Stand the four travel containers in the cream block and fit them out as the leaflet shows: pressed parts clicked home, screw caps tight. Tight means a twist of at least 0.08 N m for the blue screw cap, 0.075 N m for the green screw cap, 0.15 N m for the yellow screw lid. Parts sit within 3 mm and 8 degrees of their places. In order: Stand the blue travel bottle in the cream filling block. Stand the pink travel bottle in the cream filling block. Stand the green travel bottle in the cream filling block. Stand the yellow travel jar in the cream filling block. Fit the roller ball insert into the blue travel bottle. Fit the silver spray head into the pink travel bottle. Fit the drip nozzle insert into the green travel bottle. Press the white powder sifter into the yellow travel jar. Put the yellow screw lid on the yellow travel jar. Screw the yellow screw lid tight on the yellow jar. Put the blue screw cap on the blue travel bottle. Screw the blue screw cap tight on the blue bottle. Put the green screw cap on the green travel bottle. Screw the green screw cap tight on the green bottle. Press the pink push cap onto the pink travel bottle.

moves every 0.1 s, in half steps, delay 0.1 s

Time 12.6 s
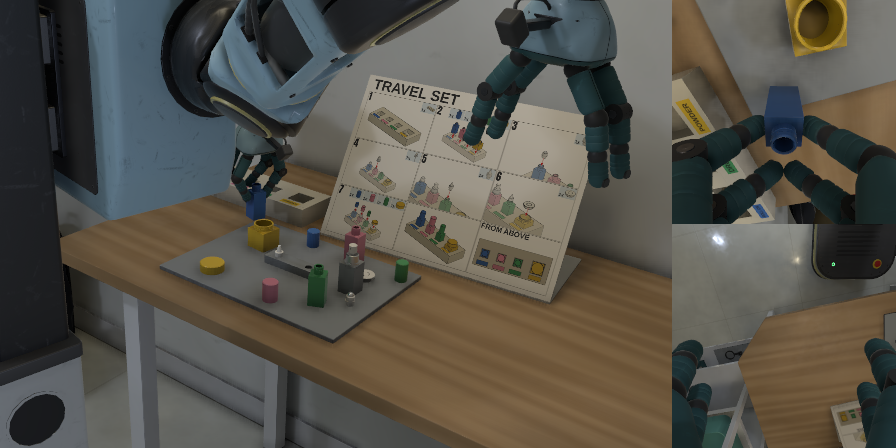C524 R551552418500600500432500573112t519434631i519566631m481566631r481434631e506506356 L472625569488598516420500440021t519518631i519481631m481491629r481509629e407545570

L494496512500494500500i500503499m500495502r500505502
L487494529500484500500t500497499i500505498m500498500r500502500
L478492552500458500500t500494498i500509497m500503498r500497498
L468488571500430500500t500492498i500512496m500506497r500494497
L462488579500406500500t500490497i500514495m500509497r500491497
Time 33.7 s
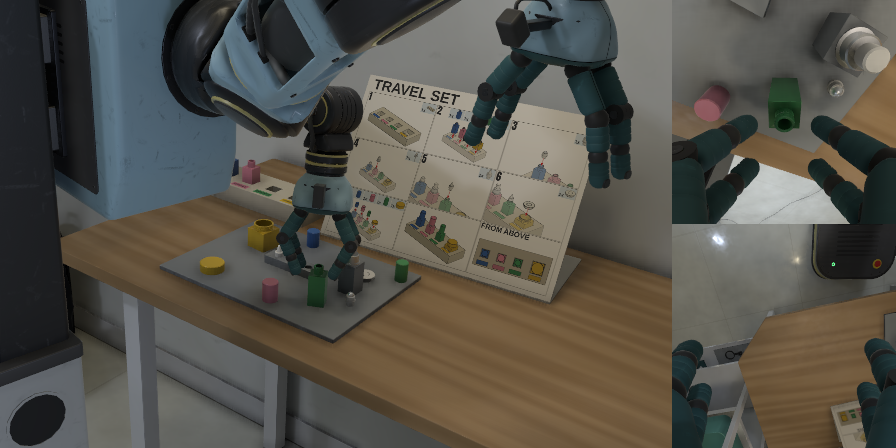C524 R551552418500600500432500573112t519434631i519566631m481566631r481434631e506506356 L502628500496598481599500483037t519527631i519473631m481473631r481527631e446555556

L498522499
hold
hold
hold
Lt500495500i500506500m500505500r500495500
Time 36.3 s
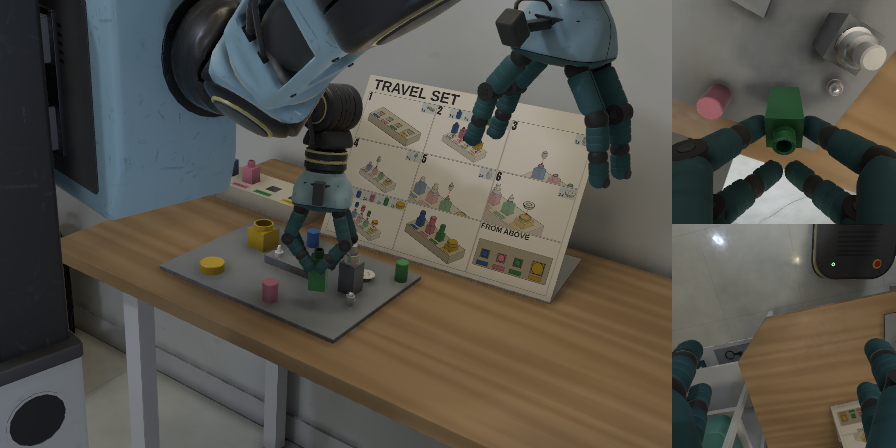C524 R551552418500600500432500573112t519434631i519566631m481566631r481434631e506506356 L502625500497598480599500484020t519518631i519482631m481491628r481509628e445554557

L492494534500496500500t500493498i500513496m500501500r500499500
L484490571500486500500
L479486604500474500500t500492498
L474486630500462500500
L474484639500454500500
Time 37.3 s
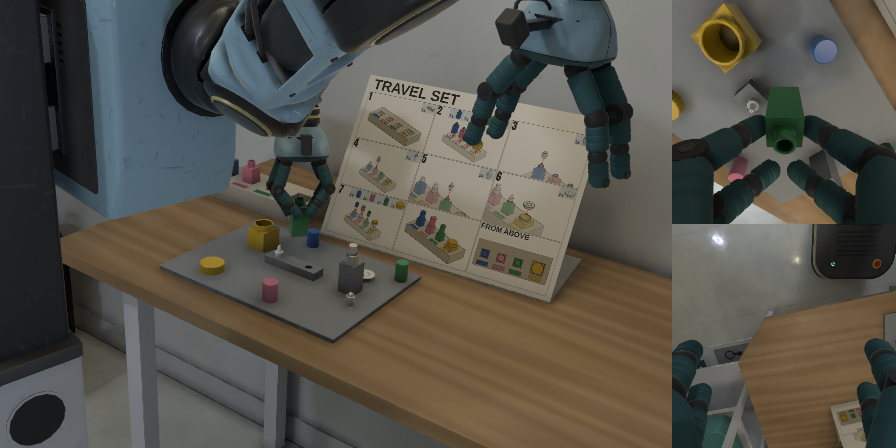C524 R551552418500600500432500573112t519434631i519566631m481566631r481434631e506506356 L493620543506598481595500531021t519519631i519482631m481488629r481512629e416547569

L475484642502446501500i500506498m500498500r500502500
L475484642502446501500t500494498i500510497m500504499r500496499
L475484642502448501500t500490497i500515495m500510497r500490497
L473490641503452499500t500488496i500519493m500512496r500488496
L474498635503456499500t500489496i500517493m500508496
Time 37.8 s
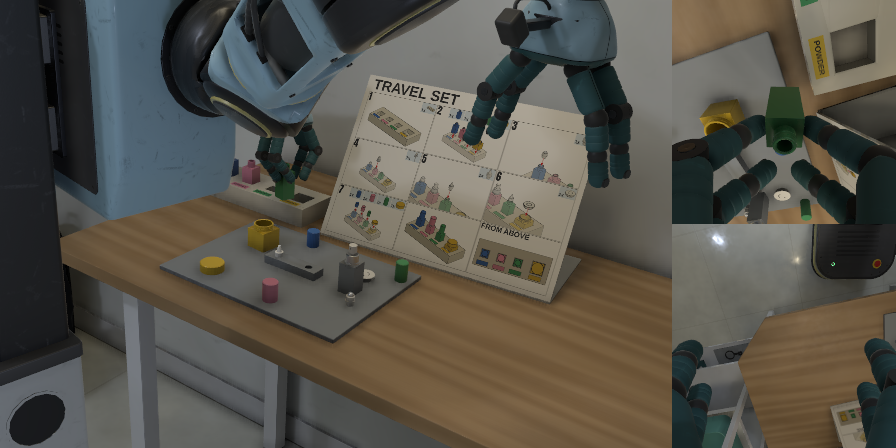C524 R551552418500600500432500573112t519434631i519566631m481566631r481434631e506506356 L488617575513598485575501566020t519518631i519482631m481490628r481510628e407545570

L477510616503464499500t500492497i500514495m500501499r500499499
L483520590502474501500t500494498i500511496m500497501r500503501
L489526557502484501500t500496499i500508497m500495502r500506502
L493526530i500507498m500495502r500506502
L497516510i500508498r500504502
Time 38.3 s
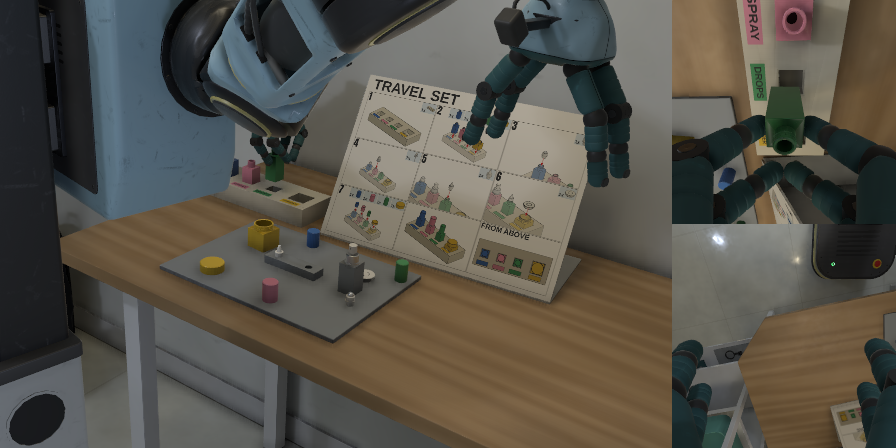C524 R551552418500600500432500573112t519434631i519566631m481566631r481434631e506506356 L483619595516598488559501581020t519519631i519482631m481491628r481509628e408547570

Lt500494498i500509497m500499500r500501500
L498502499i500510496m500501499r500498499
Lt500493498i500511496m500502499
Li500512496m500503499r500497499
Lt500491498i500514496m500504499r500496499
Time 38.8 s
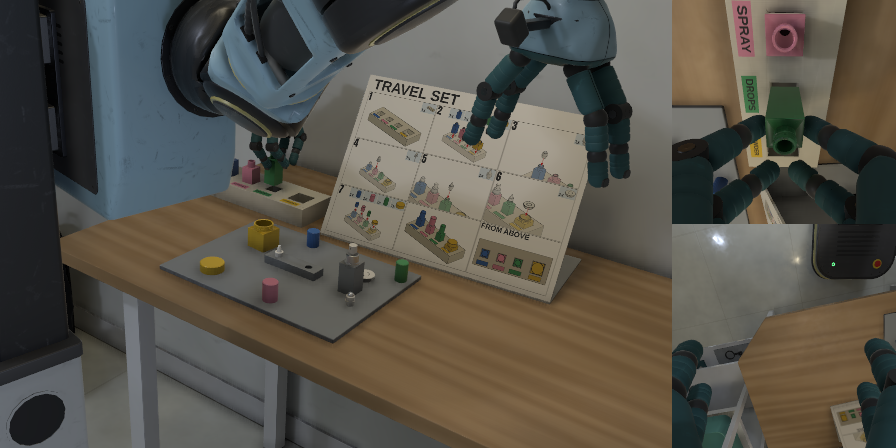C524 R551552418500600500432500573112t519434631i519566631m481566631r481434631e506506356 L483622597516598489558500581020t519519631i519482631m481489628r481511628e408548570

Lt500491497i500514495r500496499
L499498497t500492497i500513495r500498499
L500498496t500494498i500511497m500498501r500502501
Lt500496499i500508498m500495502r500505502
Lt500496499i500507498m500494502r500506502
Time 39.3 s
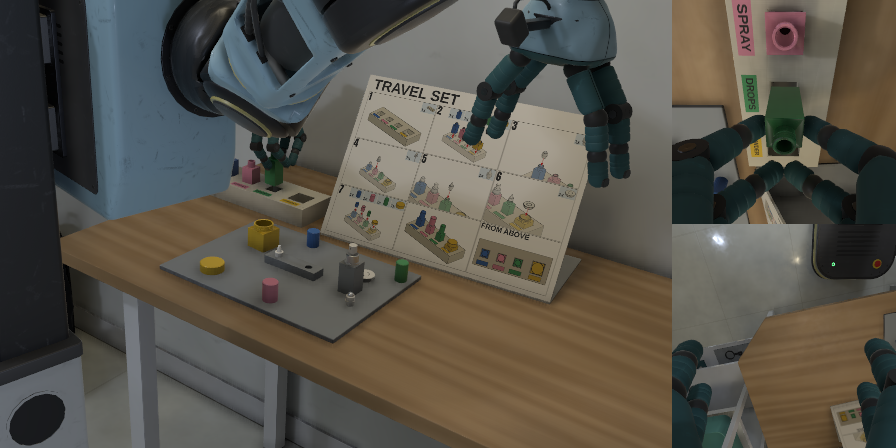C524 R551552418500600500432500573112t519434631i519566631m481566631r481434631e506506356 L483622597516598489558500581020t519518631i519482631m481492628r481509628e408548570

Li500507498
Lt500497499i500506498m500497501r500503501
Lt500496499i500507497
L498500499t500494498i500510496m500502499r500498499
L498504499t500493498i500511496m500504498r500496498
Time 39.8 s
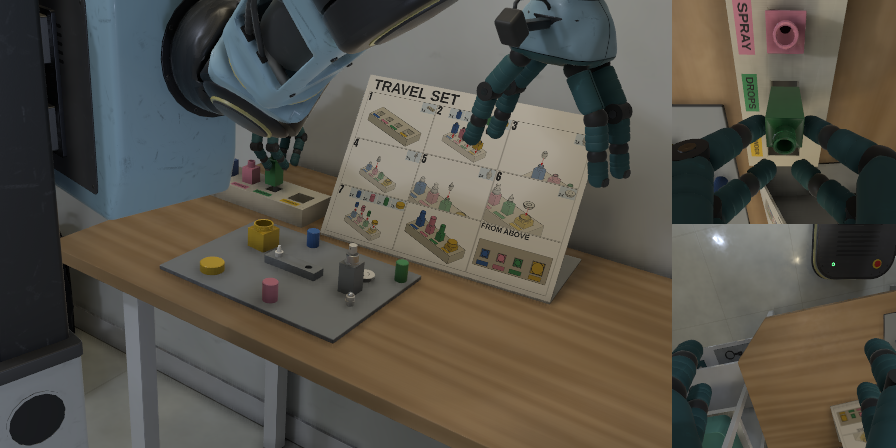C524 R551552418500600500432500573112t519434631i519566631m481566631r481434631e506506356 L483622596516598489558500581021t519519631i519482631m481487630r481514630e409548570

L498508499499500497500t500492498i500512496m500505498r500495498
L498512499i500513495m500505498r500495498
L498512499t500492497
L498512499500500500500t500493498i500512496m500501500r500499500
L498512499t500494498i500510497m500498501r500502501
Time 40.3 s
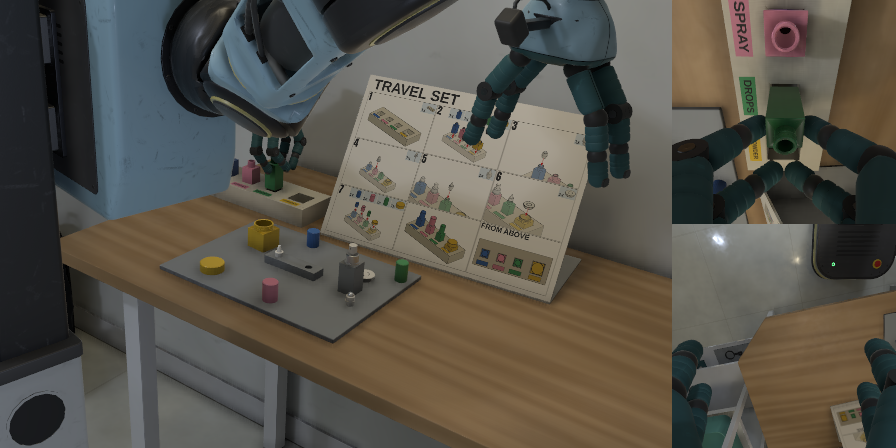C524 R551552418500600500432500573112t519434631i519566631m481566631r481434631e506506356 L483624596517598488558500581020t519518631i519482631m481492627r481508627e409549569

L498516499i500509497m500497501r500503501
L498518499t500495498i500508497m500496501r500503501
L498518499t500495499i500508498m500497501r500503501
L498516499
L499512497t500493498i500512496m500503499r500498499
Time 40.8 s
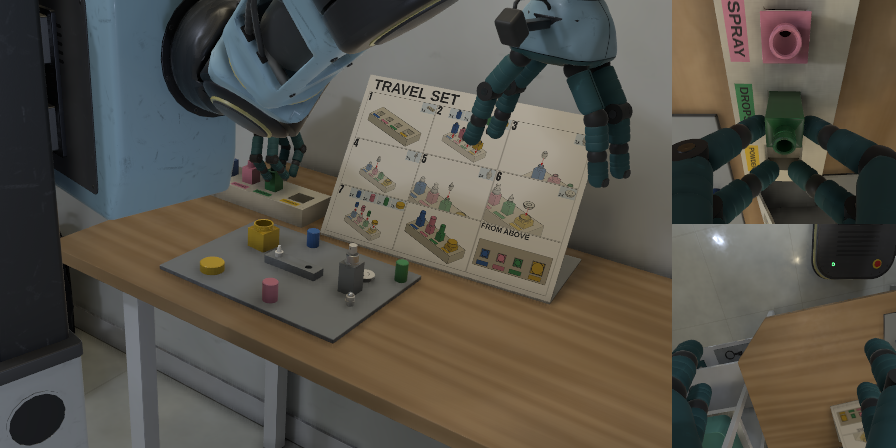C524 R551552418500600500432500573112t519434631i519566631m481566631r481434631e506506356 L483628597516598488558500581021t519519631i519482631m481488629r481512629e410550569

Lt500492498i500513496m500504499r500496499
Lt500493498i500512496m500503499r500498499
L498500499t500494498i500510496m500499500r500500501
Lt500496498i500508497m500496501r500503501
Lt500497499i500506498m500495502r500505502
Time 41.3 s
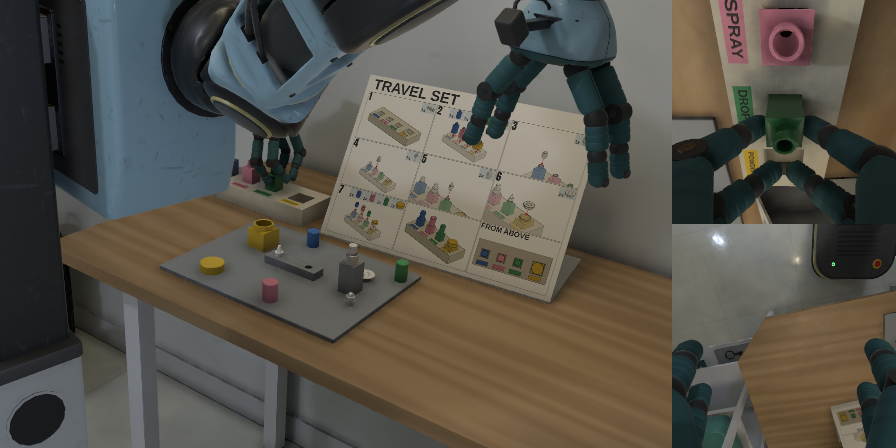C524 R551552418500600500432500573112t519434631i519566631m481566631r481434631e506506356 L483629596517598488558500581021t519519631i519482631m481490628r481510628e410551569

Lm500495502r500505501
Lt500498500i500503500m500499501r500501501
Lt500499500i500501500m500503499r500497499
Lt500502500i500498500m500501499r500499499
Lt500504500i500496500m500498499r500502500
Lt500506500i500494500m500492501r500509501
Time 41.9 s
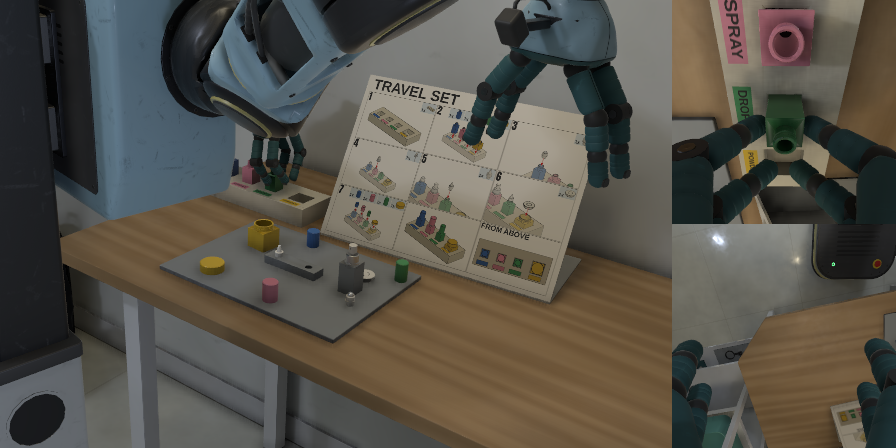C524 R551552418500600500432500573112t519434631i519566631m481566631r481434631e506506356 L483629596517598488558500581024t519520631i519480632m481488629r481512629e410551569

Lm500490502r500510502
Lt500502500m500491502r500509502
Li500499499r500506501
L498492499m500496501
L498478499r500502500
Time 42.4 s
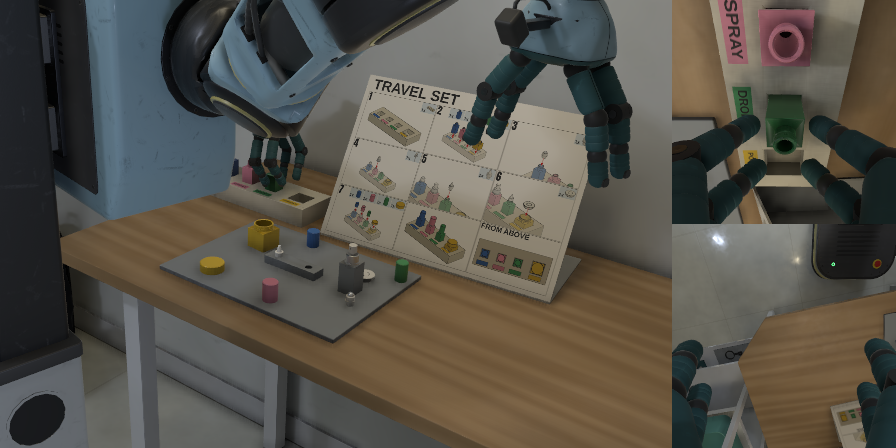C524 R551552418500600500432500573112t519434631i519566631m481566631r481434631e506506356 L483629596517598488558500581034t519525631i519475632m481478631r481522631e410551569

L497458487t500508500i500491500m500489500r500511500
L496436464499502497500
L495434435497504496500m500491500
L494452402496506495500e456474502
L493478382494506495500
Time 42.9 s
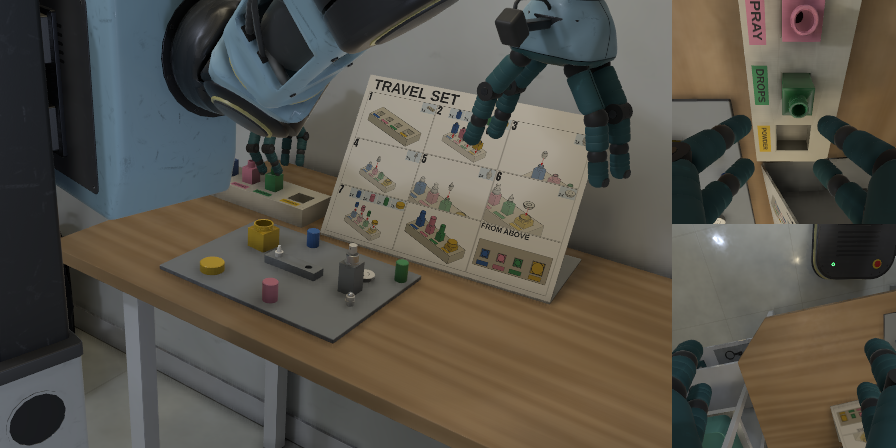C524 R551552418500600500432500573112t519434631i519566631m481566631r481434631e506506356 L483619590518598488559499581049t519533631i519468631m481468631r481533631e403546570

L491500372494506495500
L492514370492506494500
L491520372492508494500
L492522379491506495500
L493518391493506496500
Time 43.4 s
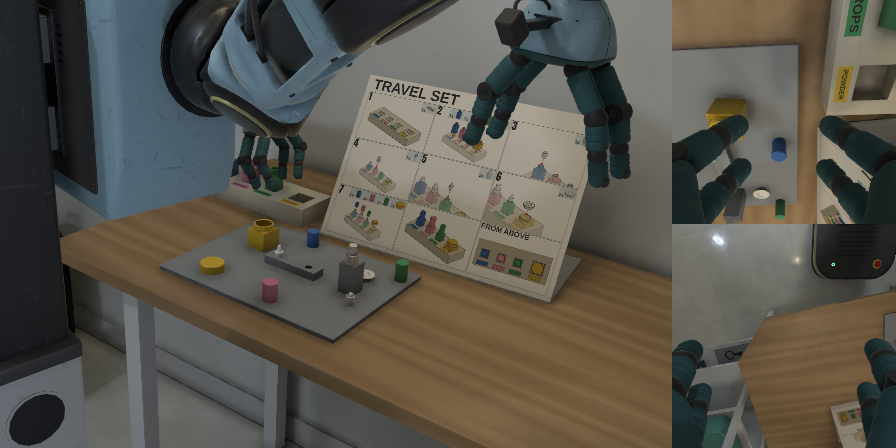C524 R551552418500600500432500573112t519434631i519566631m481566631r481434631e506506356 L483619565521596485562499578050t519533631i519467631m481467631r481533631e397546569

L493516413495504497500
L493510438
L497506462
L498502481
hold
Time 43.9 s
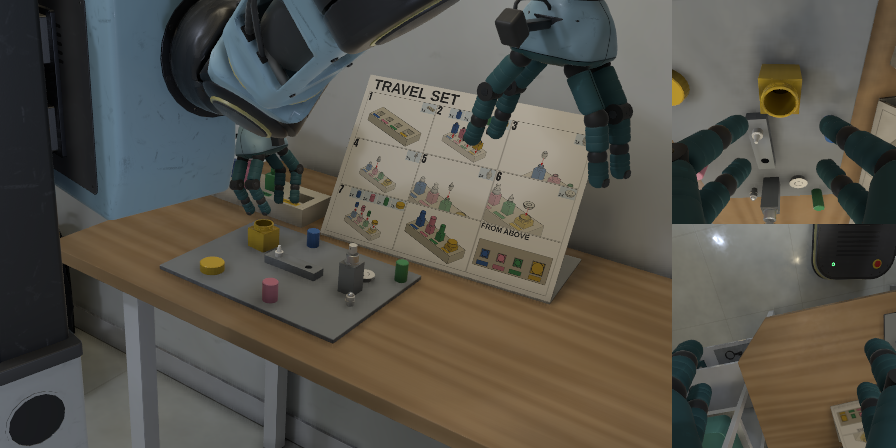C524 R551552418500600500432500573112t519434631i519566631m481566631r481434631e506506357 L482623548523596481564500577050t519533631i519467631m481467631r481533631e397548569

hold
hold
L497510501500502500500
L497522501
L497532501
L497536501
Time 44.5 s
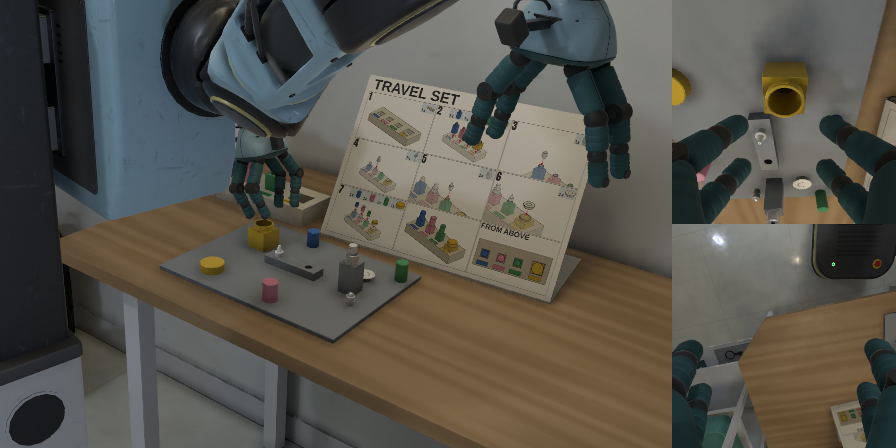C524 R551552418500600500432500573112t519434631i519566631m481566631r481434631e506506356 L482624547522596481565500576050t519533631i519467631m481467631r481533631e398548569

L497536501
L498534499
L498528499
L498520499
hold
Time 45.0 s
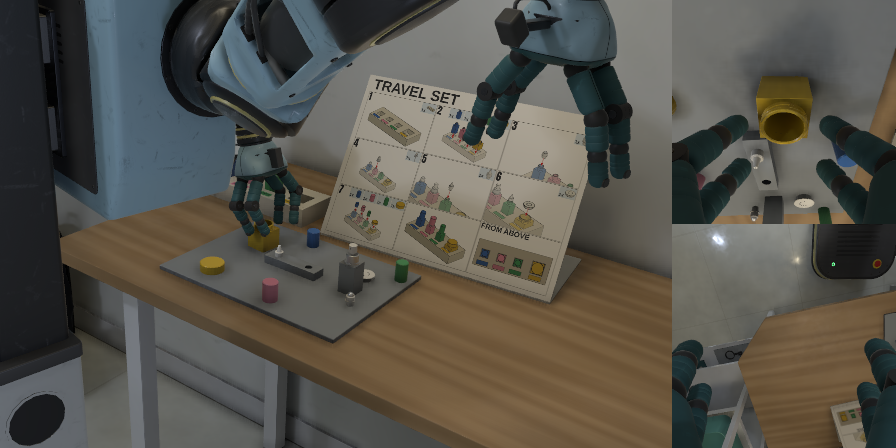C524 R551552418500600500432500573112t519434631i519566631m481566631r481434631e506506356 L482632547522596480565500576050t519533631i519467631m481467631r481533631e399551568

L498504499
hold
Lt500495500i500505500m500505500r500495500
hold
Lt500495500i500505500m500505500
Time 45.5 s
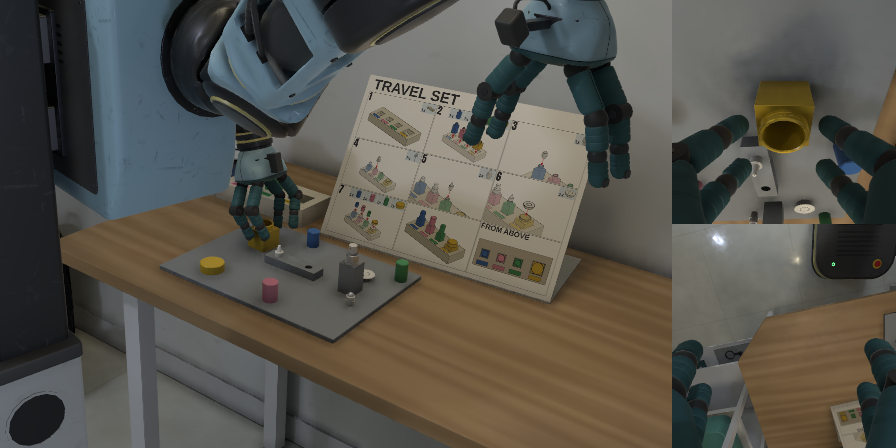C524 R551552418500600500432500573112t519434631i519566631m481566631r481434631e506506356 L482633547522596481565500576044t519530631i519469631m481469631r481531631e400552568

Lt500494500i500505500m500505500r500495500
Li500505500m500505500r500495500
Lm500505500
Lt500495499i500506499m500506499r500494499
Lt500488496i500518495m500517495r500484495
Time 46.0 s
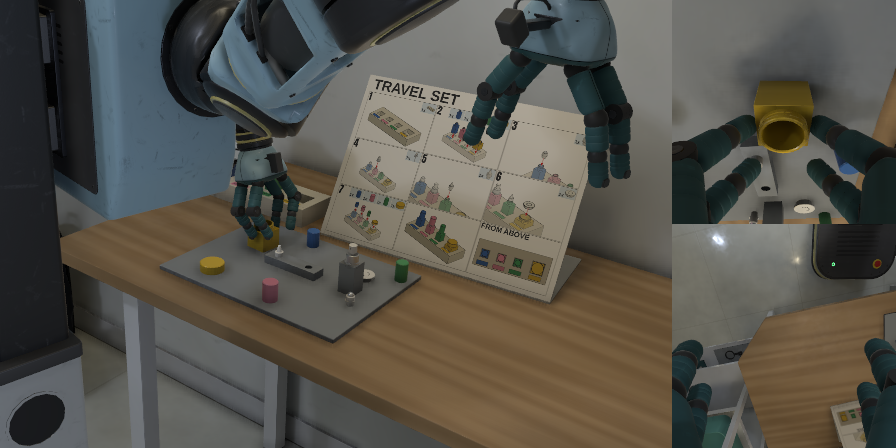C524 R551552418500600500432500573112t519434631i519566631m481566631r481434631e506506356 L482633547522596481565500576036t519525632i519473631m481475631r481525631e400552568

Lt500483494i500525491m500523491r500477492
L498494499t500488496i500520494m500514495r500486496
L498488499t500490497i500517495m500503499r500497499
L498478499t500493498i500513496m500493503r500507503e496486503
L498470499t500494499i500510498m500491504r500509504e496484503
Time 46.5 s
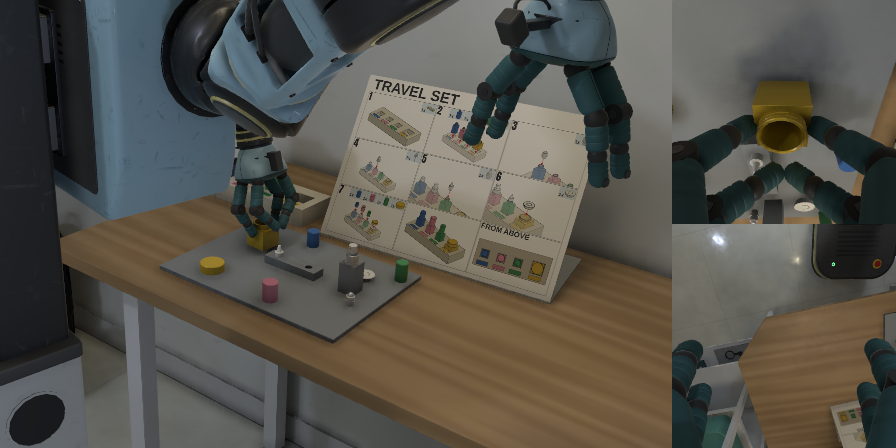C524 R551552418500600500432500573112t519434631i519566631m481566631r481434631e506506356 L482632547522596481565500576033t519523631i519474631m481492626r481509626e399552568

L498468499t500495499i500508498m500491503r500509503e496484503
L498472499t500496500i500507499m500492503r500508503
L498482499t500497500i500506499m500494502r500506502
Li500505499m500495501r500505501
Li500504499m500496501
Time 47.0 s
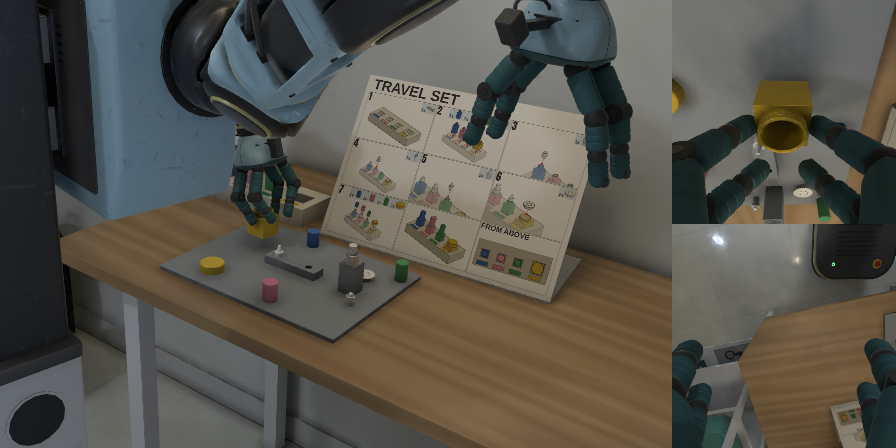C524 R551552418500600500432500573112t519434631i519566631m481566631r481434631e506506356 L482627547522596481565500576034t519524631i519474631m481481630r481520630e398549569

Lt500497499r500503500
hold
L499498502i500504499m500498500r500502500
L503496513t500498500
L510494528i500505499m500500499r500500501
L520488557500498500500t500496499i500508498m500503499r500497499
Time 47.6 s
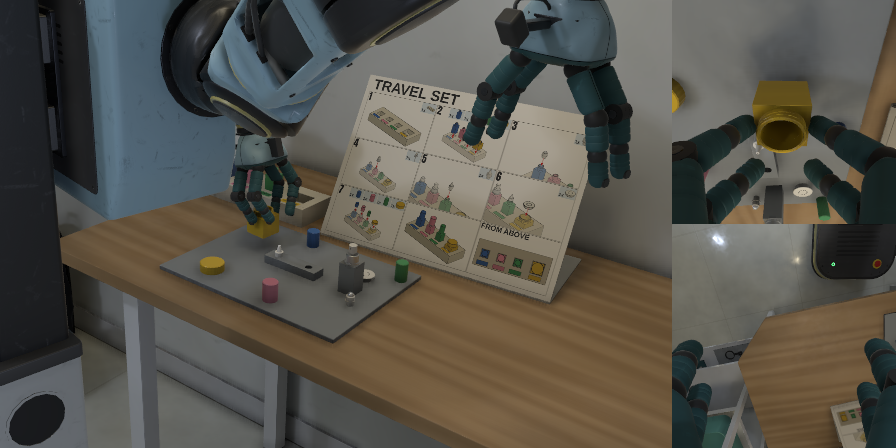C524 R551552418500600500432500573112t519434631i519566631m481566631r481434631e506506356 L482627548522596481565500576035t519524631i519473631m481477631r481524631e398549569

L531484583500496500500t500494499i500509498m500505499r500495499
L539480603500492500500t500495499i500508499m500503500r500497499
L544478612501492498500t500496499i500506499m500501500r500499500
L543480614501492498500t500497499m500498500r500502500
L540482610501492498500i500505499m500498501
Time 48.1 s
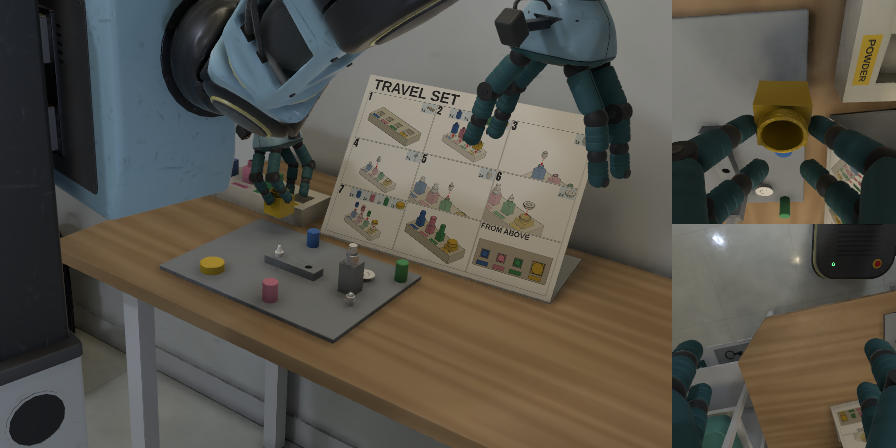C524 R551552418500600500432500573112t519434631i519566631m481566631r481434631e506506356 L489624565523595481563501578034t519524631i519474631m481480630r481520630e403548569

L536490597503492499500m500497501r500503501
L530498578503494499500t500498500i500504499
L520506553
L510512530
L503510513503498499500m500499500r500501500
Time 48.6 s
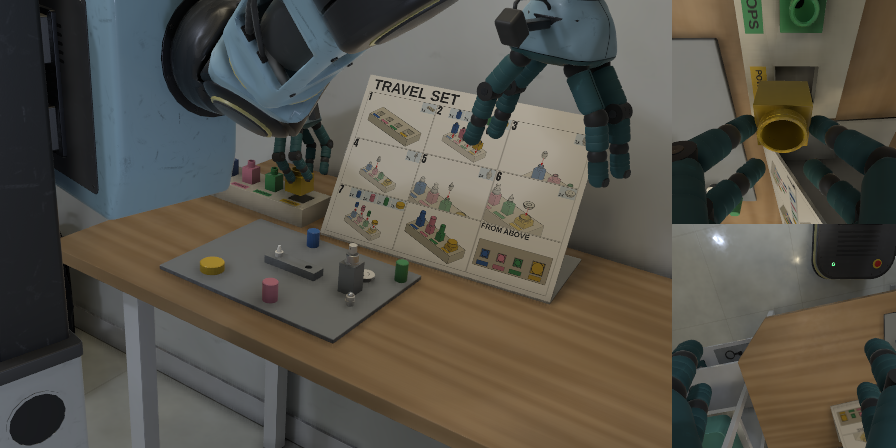C524 R551552418500600500432500573112t519434631i519566631m481566631r481434631e506506356 L496622586524595482559501581035t519525632i519474631m481478631r481524631e415550569

Li500503499
hold
hold
L498504499500498500500
L497508501
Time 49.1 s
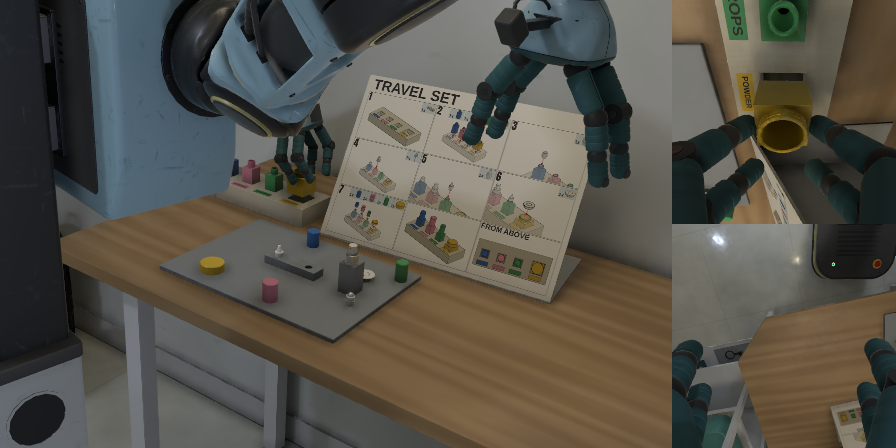C524 R551552418500600500432500573112t519434631i519566631m481566631r481434631e506506356 L497624587525595483559500581035t519524632i519473631m481477631r481524631e415550569

L497512501
L498512499
L498512499
L498514499
L498516499
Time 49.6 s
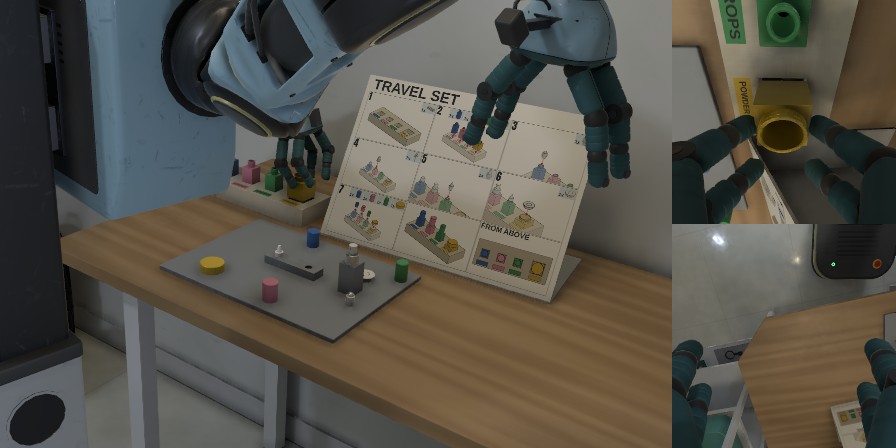C524 R551552418500600500432500573112t519434631i519566631m481566631r481434631e506506356 L497626587525595483558500582035t519524632i519473631m481477631r481524631e415551568

L498518499
L498518499502500501500
L498516499
L499514497
L498510499
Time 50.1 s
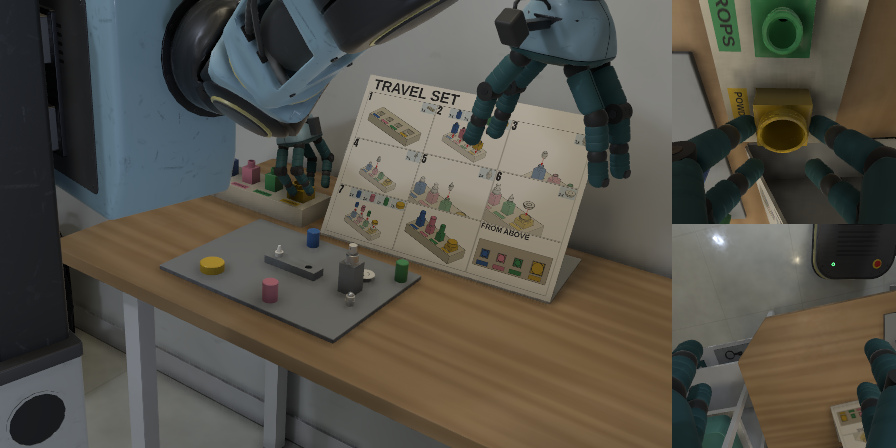C524 R551552418500600500432500573112t519434631i519566631m481566631r481434631e506506356 L497630587524596483558500582035t519524632i519473631m481477631r481524631e417553568

hold
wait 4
L496500500
hold
hold
Li500503500
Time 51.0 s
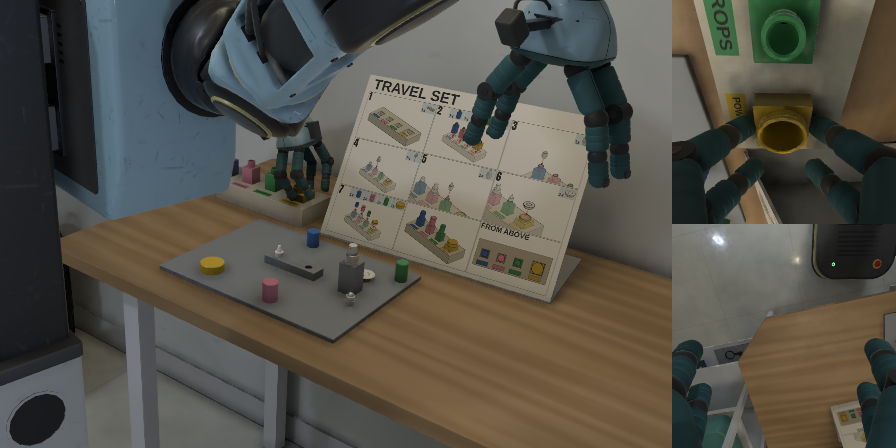C524 R551552418500600500432500573112t519434631i519566631m481566631r481434631e506506356 L497631587524596483558500582035t518524632i519473631m481477631r481524631e417554568

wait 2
Lt500499500i500502500
Lt501500500i500500499
Lt500502500i500498500m500498500r500502500
Lt500504500i500496500m500495500r500505500
Lt500508499i500493500m500493500r500506500
Lt500506499i500496500m500494500r500505500
Lt500503499i500499500
Lr500502500
L500490500
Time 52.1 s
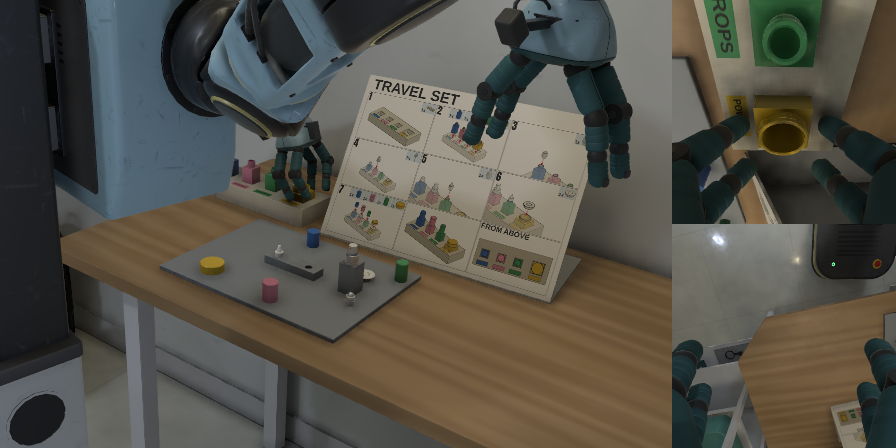C524 R551552418500600500432500573112t519434631i519566631m481566631r481434631e506506356 L496632587524596483558500582048t519532631i519468631m481470631r481530631e417554568

L498476499m500499500
L499450488500502500500
L497422467499508502500e481460511
L496410437499516502500t500489500i500511500m500511500r500489500
L492418406501522503500t500493499i500511498m500511498r500489498
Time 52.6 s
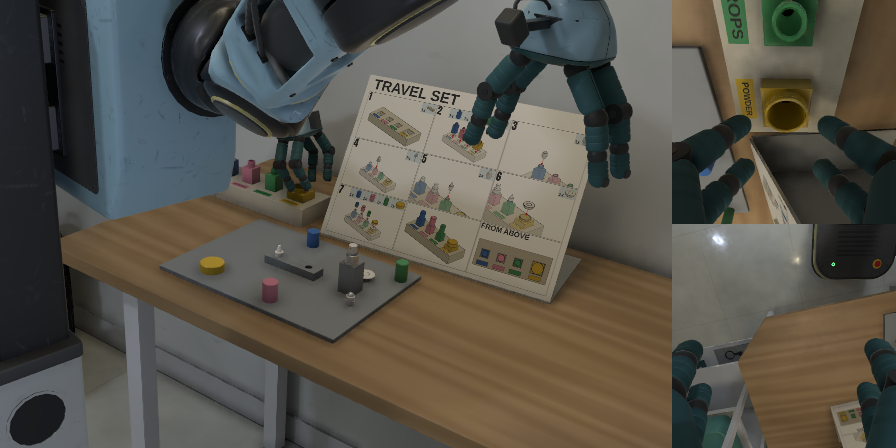C524 R551552418500600500432500573112t519434631i519566631m481566631r481434631e506506356 L497622585523596483560500580046t519531631i519469631m481469631r481531631e413548569

L490436383501528503500t500497500i500504500m500504500r500496500
L489454368501530503500t500496500i500505500m500504500r500496500
L491468360501532503500m500502501r500498501
L494480358500534504500
L501486357503536504500t500495499i500509498m500508498r500492498
